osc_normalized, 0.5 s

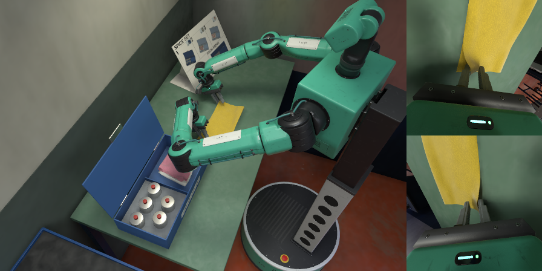R 615 -36 875, -51 -16 -84, 79 29 -54, 20. L 523 201 874, -40 -17 -90, -85 -30 43, 20. Base. Camera -140 946 2135, 42 -46 -78, -75 -66 -1

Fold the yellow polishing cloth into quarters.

[0.144, 0.049, -0.006, 0.153, -0.430, -0.004, 0.64, 0.165, 0.059, -0.001, 0.107, -0.291, 0.010, 0.64, 0.000, 0.000, 0.000]
